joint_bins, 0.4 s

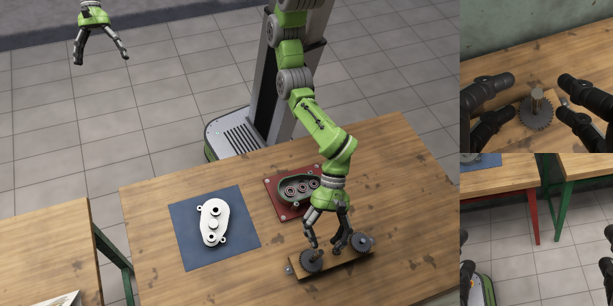R joints 6 2 81 27 86 -117 64, 608 -66 234, 21 71 -67, 95 -32 -4, 126, tips 18 -74 147, 18 74 147, -18 74 147, -18 -74 147. L joints 73 -13 61 65 36 -78 96, 302 747 164, 41 63 -65, 84 -55 0, 40, tips 18 27 147, 18 -29 147, -18 -29 147, -18 29 147. Torso joints 740. Base. Camera 672 824 1019, -28 -43 -86, -87 48 5

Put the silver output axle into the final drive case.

128 128 128 128 128 128 128 255 128 128 128 128 128 128 128 128 128 128 128 128 128 129 108 121 121 159 111 40 128 122 126 128 136 125 128 136 125 128 120 125 128 128 128 128
